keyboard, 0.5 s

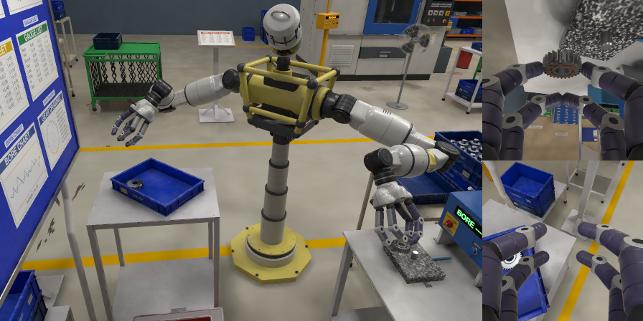R -604 853 1719, -60 67 -45, -59 0 80, 54, tips 29 -40 235, 29 39 234, -29 39 234, -29 -40 235. L 677 936 1054, 26 70 -66, 91 5 42, 62, tips 30 43 234, 29 -45 234, -29 -10 225, -29 10 225. Camera 1063, 2 49 87, 100 -4 0

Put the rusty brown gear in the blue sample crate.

R> d1 w1 L> a114 r21 s18 k10 e13 j4 x14
